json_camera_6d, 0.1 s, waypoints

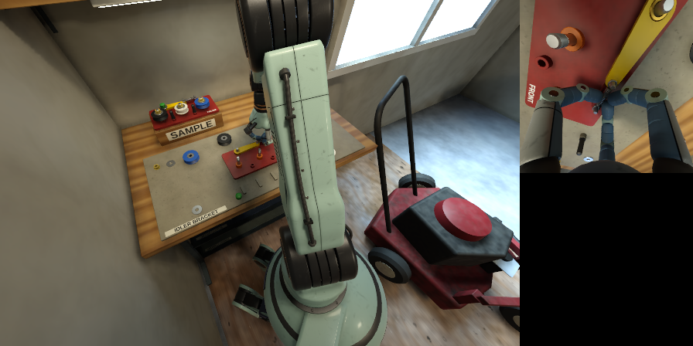R 10 -128 775, 0 60 80, -45 -71 54, 7, tips 0 -15 131, 8 6 129, -7 6 130. Base. Camera 574, 0 -60 -80
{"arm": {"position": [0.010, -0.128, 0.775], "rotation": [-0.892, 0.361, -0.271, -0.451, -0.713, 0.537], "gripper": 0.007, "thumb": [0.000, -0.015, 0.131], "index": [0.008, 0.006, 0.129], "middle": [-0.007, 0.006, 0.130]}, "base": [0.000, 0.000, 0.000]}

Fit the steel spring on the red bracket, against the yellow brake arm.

{"arm": {"position": [0.010, -0.130, 0.775], "rotation": [-0.890, 0.365, -0.274, -0.457, -0.711, 0.535], "gripper": 0.012, "thumb": [0.000, -0.017, 0.131], "index": [0.013, 0.008, 0.131], "middle": [-0.014, 0.008, 0.132]}, "base": [0.000, 0.000, 0.000]}
